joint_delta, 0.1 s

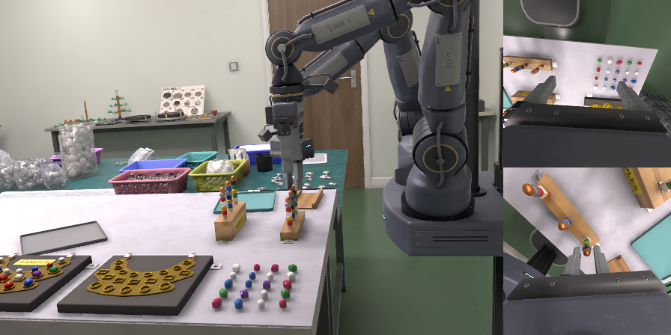R joints -71 55 -49 96 26 57 140, 404 50 956, 0 0 -100, 83 -55 0, 22. L joints -6 1 -14 104 -21 73 -2, 363 331 1079, 0 0 -100, 0 100 0, 110. Torso joints 526. Base. Camera 208 1390 1297, 22 -95 -21, -98 -20 -8

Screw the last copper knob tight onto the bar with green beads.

R508491516501483496449505 B500500500
